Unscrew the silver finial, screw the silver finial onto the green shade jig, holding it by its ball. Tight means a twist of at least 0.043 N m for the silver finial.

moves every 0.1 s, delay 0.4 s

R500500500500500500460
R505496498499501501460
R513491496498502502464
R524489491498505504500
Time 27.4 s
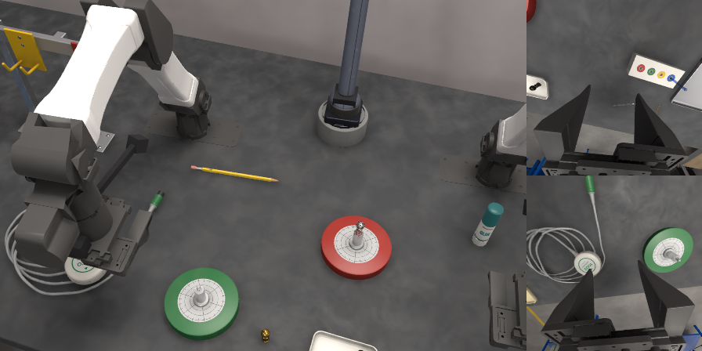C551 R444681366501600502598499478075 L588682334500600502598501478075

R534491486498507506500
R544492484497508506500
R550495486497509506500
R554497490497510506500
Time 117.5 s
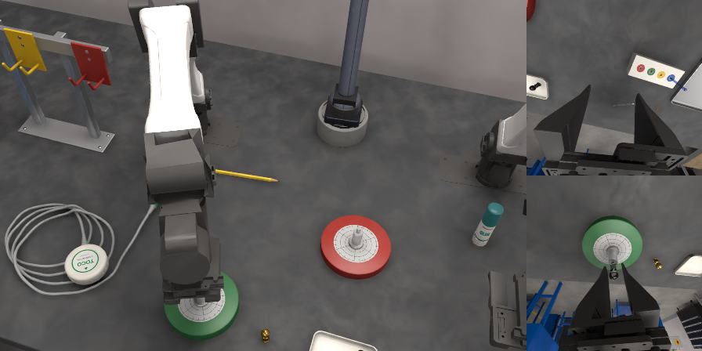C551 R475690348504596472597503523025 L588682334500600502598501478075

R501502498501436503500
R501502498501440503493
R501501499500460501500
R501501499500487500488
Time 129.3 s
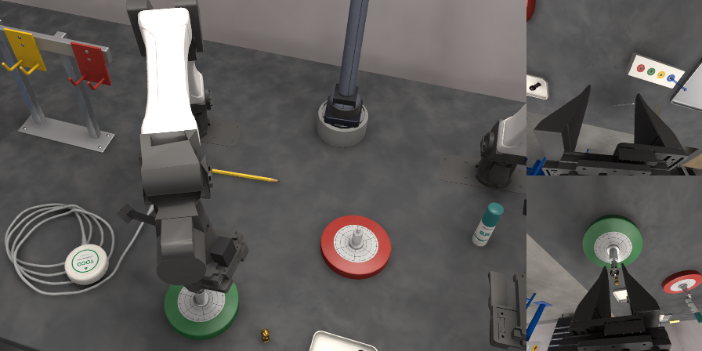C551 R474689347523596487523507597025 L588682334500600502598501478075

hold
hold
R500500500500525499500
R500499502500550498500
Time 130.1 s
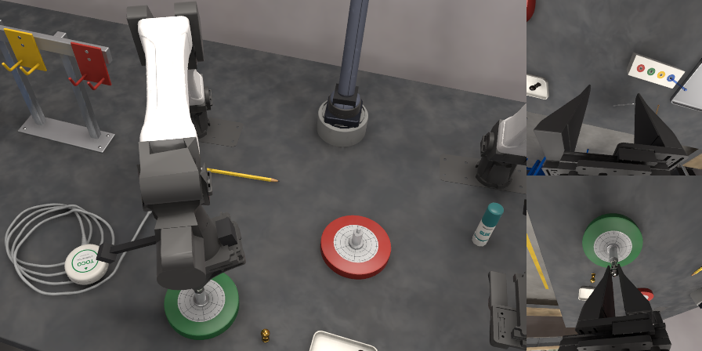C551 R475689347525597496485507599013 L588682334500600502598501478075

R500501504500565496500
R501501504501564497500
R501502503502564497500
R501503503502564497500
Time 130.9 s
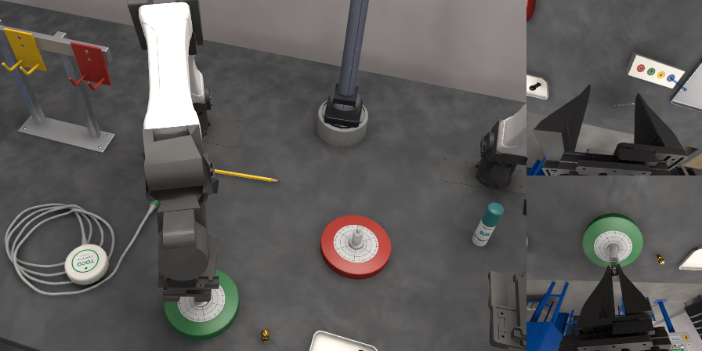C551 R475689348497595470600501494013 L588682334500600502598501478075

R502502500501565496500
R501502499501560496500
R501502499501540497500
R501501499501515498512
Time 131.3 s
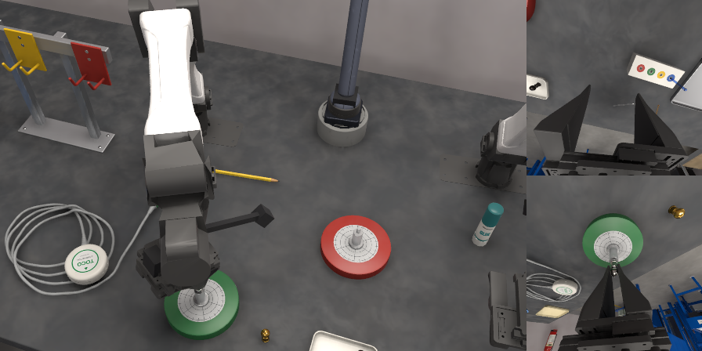C551 R475689348479596482558497419013 L588682334500600502598501478075

R502500500500481500500
R503499500499454502500
R499499501499439503500
R497497501499435503500
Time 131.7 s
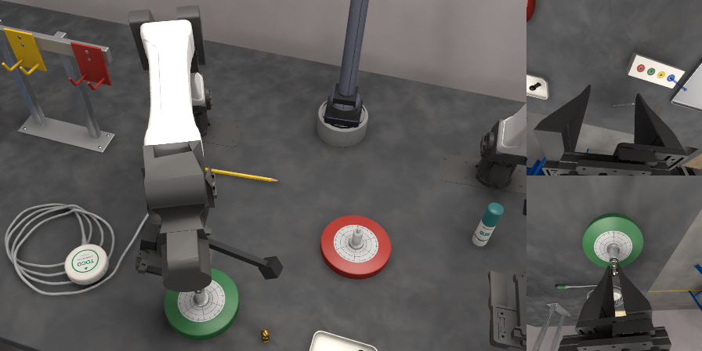C551 R475690349476597498495497400013 L588682334500600502598501478075

R498496500498434503500
R499496500498434503500
R499496500498435503500
R499497499499435503500
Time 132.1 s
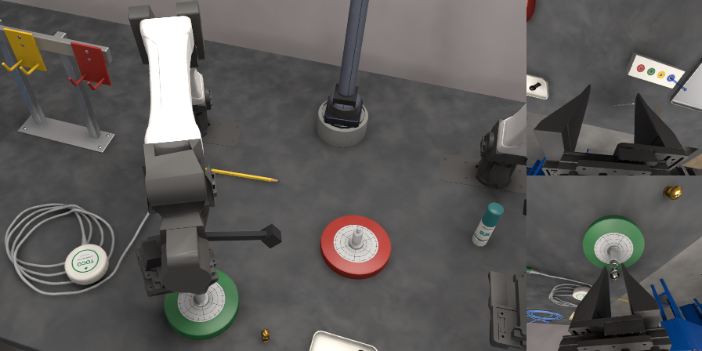C551 R475691349478596485553498415025 L588682334500600502598501478075

R499499498499435503500
R499500497500435503500
R499499497500436503500
R499499498500436503500
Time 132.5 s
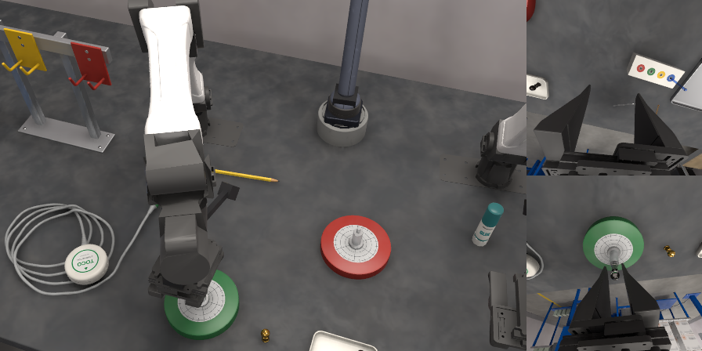C551 R475690348496596471599501489025 L588682334500600502598501478075

R500500497500436503500
R500502498500436503500
R500502498501436503500
R500501499501440502493
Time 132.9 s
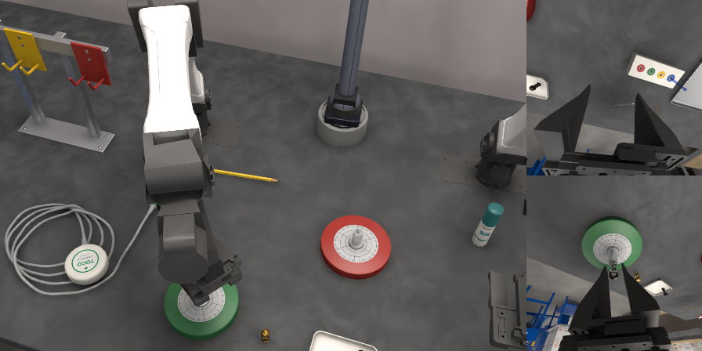C551 R474690348516596477571505570025 L588682334500600502598501478075

R501501499500460501500
R501501499500487500488
R501500500500520499500
R500499502500547498496
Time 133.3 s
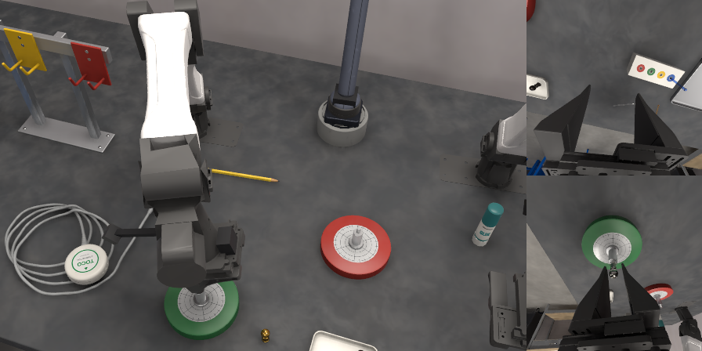C551 R475690348524597496490507599025 L588682334500600502598501478075

R499499503500562497500
R500499503500565497500
R500500504500565497500
R500500504499564496500
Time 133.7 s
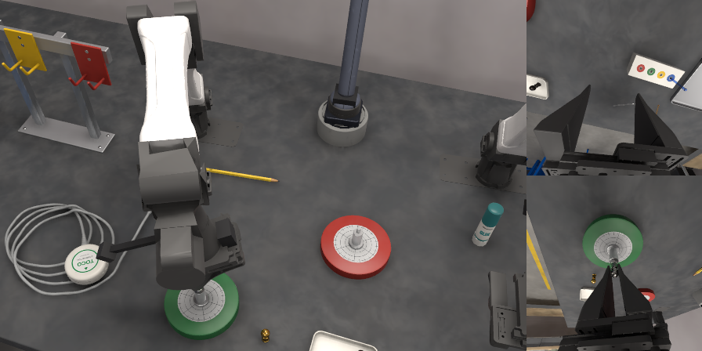C551 R475690347524597498477508597013 L588682334500600502598501478075

R500500504500564496500
R500501504500565496500
R501501504501564497500
R501502503502564497500
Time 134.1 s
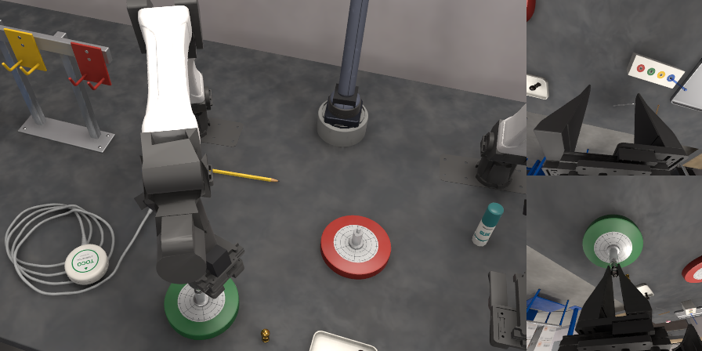C551 R475689348517596476567506574013 L588682334500600502598501478075

R502502503502565497500
R503502502502565497500
R503502502501564497500
R503502501501564497500
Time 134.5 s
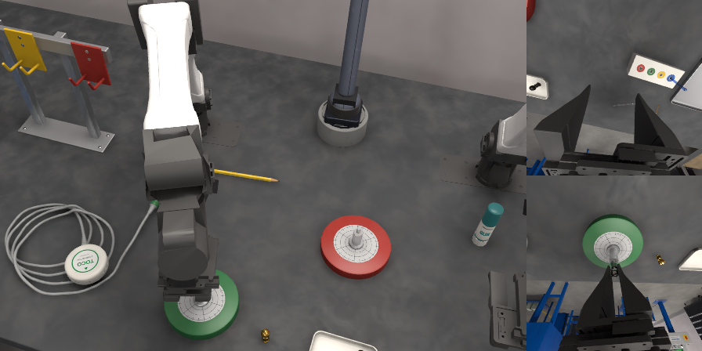C551 R475689348497595470600501494013 L588682334500600502598501478075

R502502501501564497500
R501501500502561496500
R500501500501541497500
R501501499501515499512
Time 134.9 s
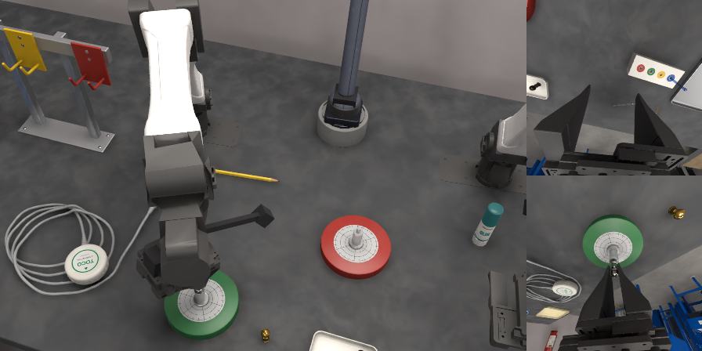C551 R475690348481596479567497426013 L588682334500600502598501478075

R501499500500481501500
R501497500500454503500
R498498501499439503500
R497498502499435503500
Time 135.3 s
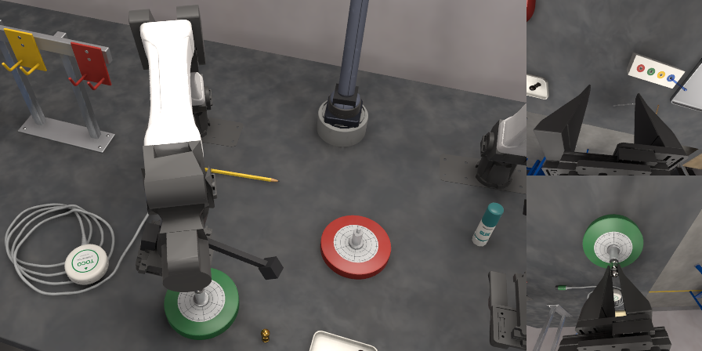C551 R475690349476597498494496400013 L588682334500600502598501478075

R498496501498435503500
R498495499498435503500
R498496498498435503500
R498498498499435503500
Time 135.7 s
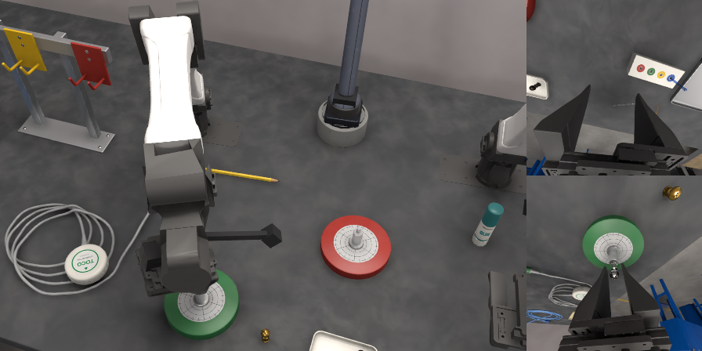C551 R475691349479596484553498415025 L588682334500600502598501478075

R498499499499435503500
R498500499500435503500
R499499498499435503500
R500498498500436503500
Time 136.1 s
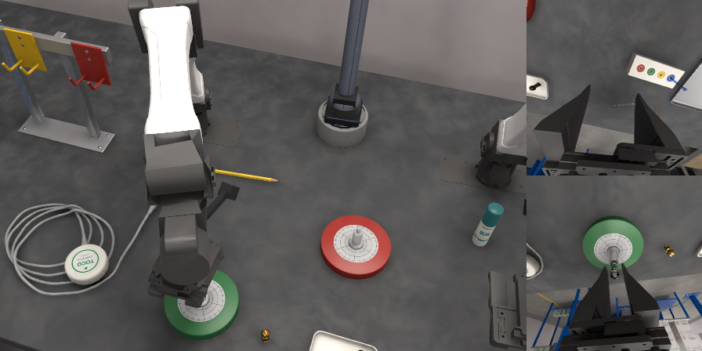C551 R474690348496596471599501489025 L588682334500600502598501478075

R501498497499436503500
R501500496500436502500
R501502498501436503500
R501503498501440503486
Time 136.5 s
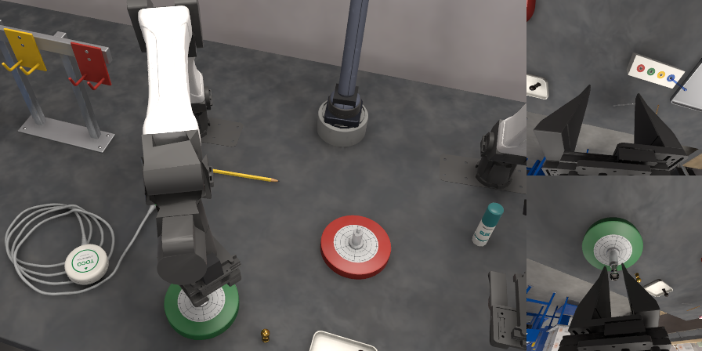C551 R474690348516596477571505571025 L588682334500600502598501478075

R500502499500460501500
R500501499500483500500
R500501499501496500496
hold
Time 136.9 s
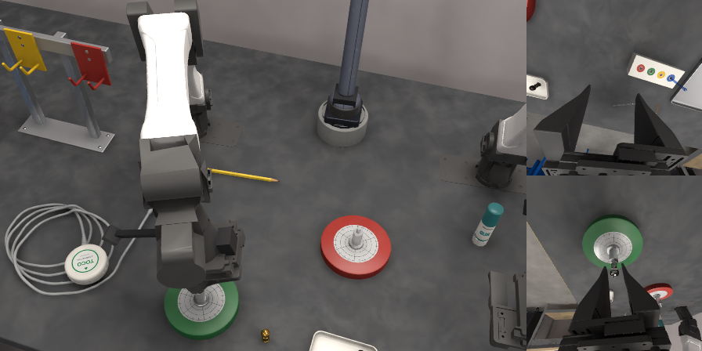C551 R475690347524597495490507599025 L588682334500600502598501478075

hold
R500501499
hold
hold
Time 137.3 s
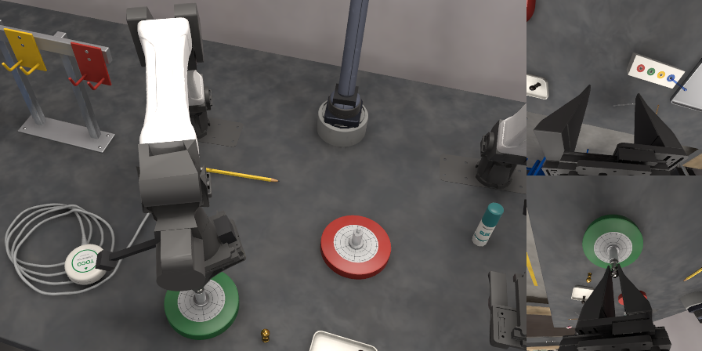C551 R475690347524597502466507594013 L588682334500600502598501478075

R500499501499524499500
R501498502499549498500
R499498503499564497500
R500498503500565496500
R500498504500564496500
R500499504500564497500
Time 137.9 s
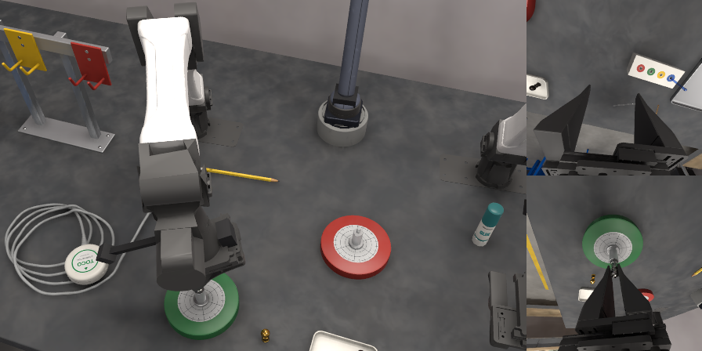C551 R475690347524597496485508599013 L588682334500600502598501478075

R500499504500565497500
R501499504500565497500
R501501504500564497500
R502502503501564497500
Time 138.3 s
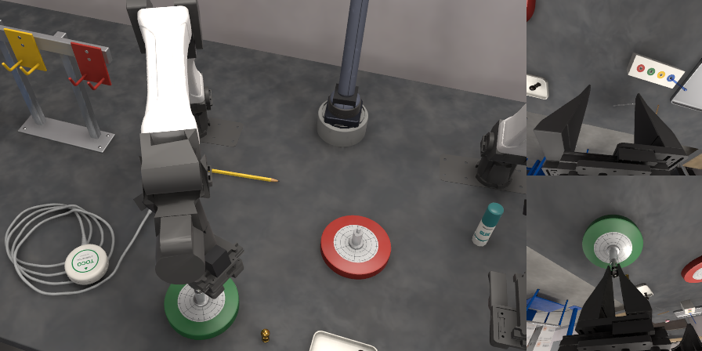C551 R475689348517596477567506574013 L588682334500600502598501478075

R502502502501564497500
R502502502501564497500
R503502501501564497500
R503502501501565497500
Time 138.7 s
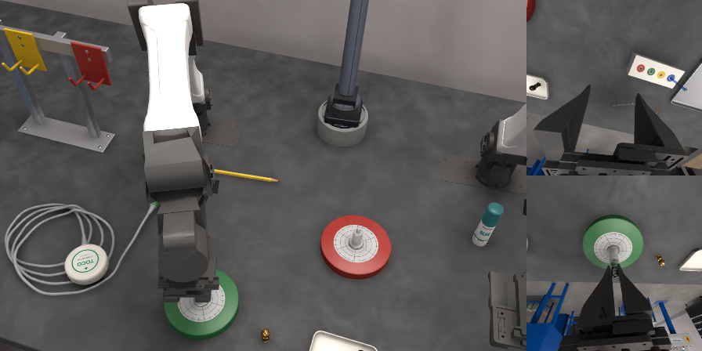C551 R475690348497595470600501494013 L588682334500600502598501478075

R502502500501565497500
R501502499501561496500
R500502499501541497500
R501501499501514499512
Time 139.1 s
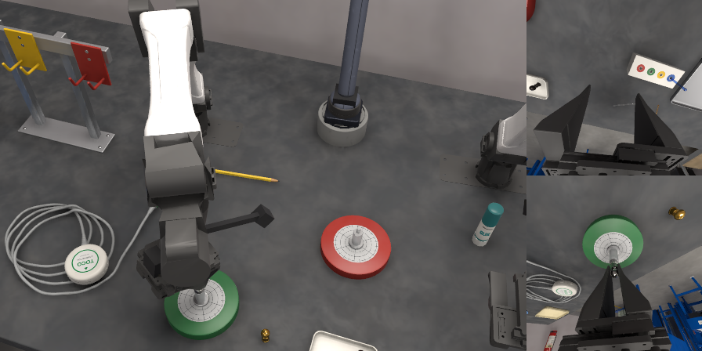C551 R475690349479596482559497419013 L588682334500600502598501478075

R501500500500481501500
R500498501500454503500
R498498502499439503500
R497496503499435503500
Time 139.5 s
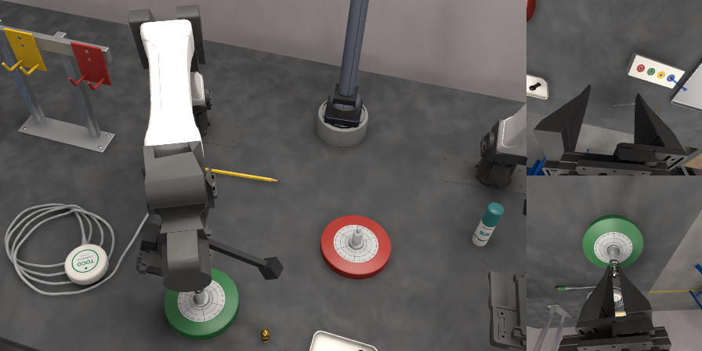C551 R475690349476597498494496400013 L588682334500600502598501478075

R499495501498435503500
R499495500498434503500
R499496499498435503500
R500497499499434503500
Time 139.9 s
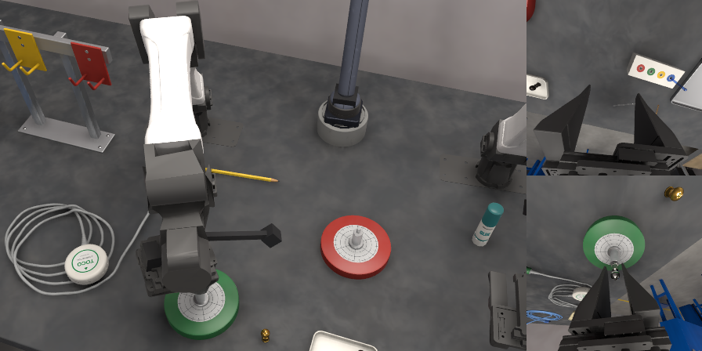C551 R475691349479596484553498415025 L588682334500600502598501478075

R500499498499435503500
R500500497500436503500
R499499497499435503500
R499499496500435503500
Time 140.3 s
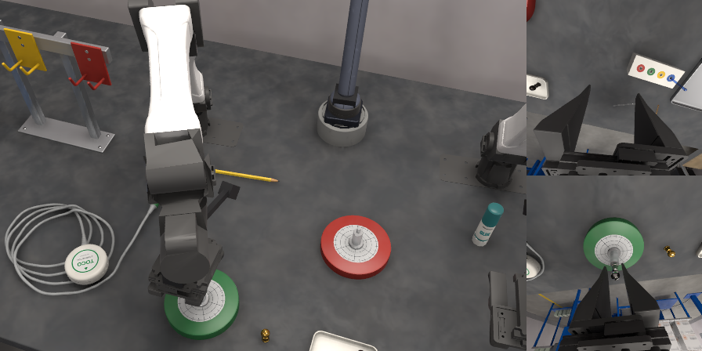C551 R475690349496596471599501489025 L588682334500600502598501478075

R500500496500435503500
R500501497500436503500
R500502498500436503500
R500502498500440502493
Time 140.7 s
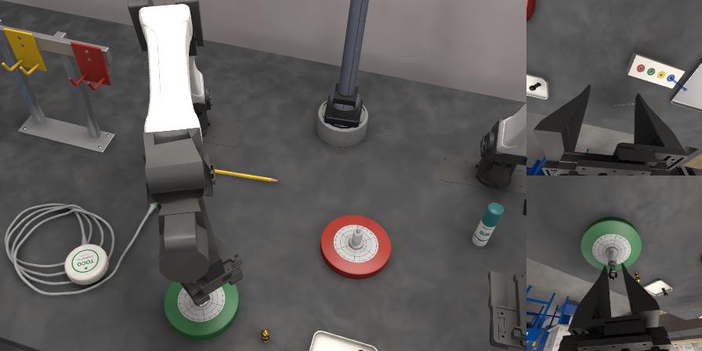C551 R475690348516596476571505570025 L588682334500600502598501478075

R501502498501460501500
R500501499501487500491
R500499500500520499500
R500498502499547498500
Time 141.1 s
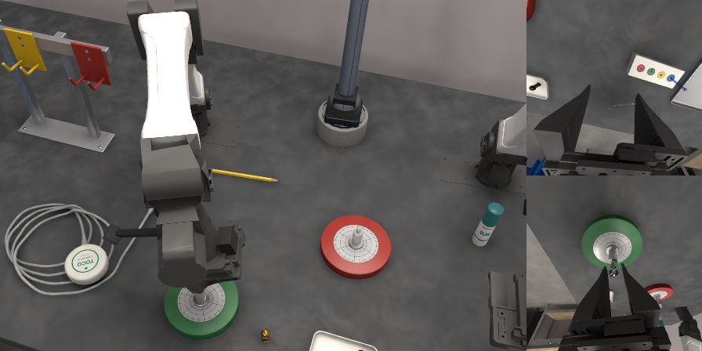C551 R475690347524597495490508599025 L588682334500600502598501478075

R499499502499561497500
R499499503500565497496
R500499503500565497500
R500500503500565497500
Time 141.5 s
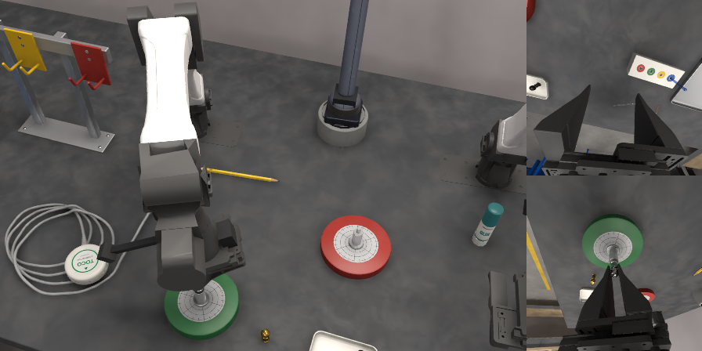C551 R475690347525597497485507599013 L588682334500600502598501478075

R500500504500565496500
R501500504500564496500
R501502504501564497500
R502503504501564497500
